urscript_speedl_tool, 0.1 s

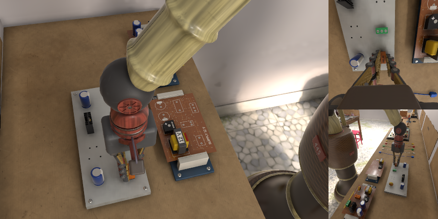R -33 632 307, -1 100 0, 97 1 26, 13. Camera 676, 5 80 60, 100 -7 0

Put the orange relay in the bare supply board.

speedl(in_tool([-0.008, -0.001, -0.040, 0.00, 0.00, 0.00]), a=5)
rq_move(238)
